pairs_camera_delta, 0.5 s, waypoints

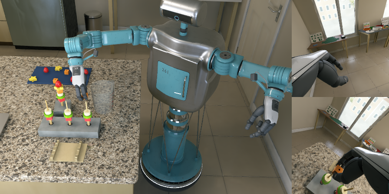R -269 -8 1241, 11 78 62, 3 62 -78, 20, tips 15 27 124, 21 63 125, 4 62 125. L 373 121 1001, -52 70 48, -12 -62 78, 14, tips 15 -27 124, 15 -67 125, 7 -44 74. Base. Camera 991, 4 -78 -62

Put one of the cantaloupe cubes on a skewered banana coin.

R: position x=+2 y=+17 z=+11 rotation rx=-0.5 ry=-0.1 rz=-0.5 grip=-15 thumb thumb_x=+0 thumb_y=+6 thumb_z=-1 index index_x=+0 index_y=-4 index_z=-1 middle middle_x=+0 middle_y=-2 middle_z=-1 | L: position x=+0 y=-1 z=+0 grip=+1 thumb thumb_x=+0 thumb_y=+0 thumb_z=+0 index index_x=+0 index_y=+1 index_z=+0 middle middle_x=+0 middle_y=+0 middle_z=+0 | base forward=+0 left=+0 turn_left=+0.0
